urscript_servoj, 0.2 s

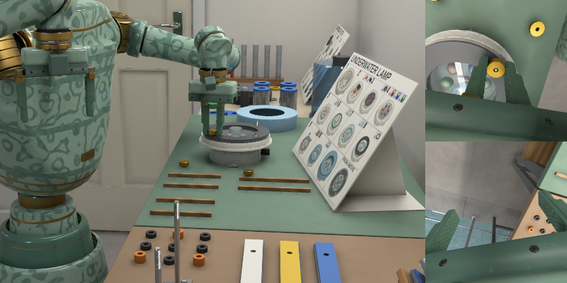R joints 125 83 -84 127 -127 144 -148, 359 -372 1037, -1 0 -100, 67 75 -1, 110. L joints 87 24 -70 105 130 -136 -135, 477 77 907, 0 0 -100, -99 -11 0, 24. Torso joints 232. Base. Camera 1090 -1315 1319, -39 88 -28, 91 40 0
servoj([2.1791, 1.4526, -1.4663, 2.2162, -2.2135, 2.5088, -2.5746]) # right
rq_move(0) # right
servoj([1.5159, 0.4108, -1.2146, 1.8342, 2.2722, -2.3793, -2.3592]) # left
rq_move(200) # left
set_torso([0.232])
set_base([0.000, 0.000, 0.0000])

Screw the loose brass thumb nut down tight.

servoj([2.1739, 1.4532, -1.4688, 2.2155, -2.2120, 2.5010, -2.5715]) # right
servoj([1.4609, 0.3938, -1.1533, 1.8277, 2.2960, -2.4758, -2.6330]) # left
rq_move(166) # left
set_torso([0.233])
set_base([0.000, 0.000, 0.0005])
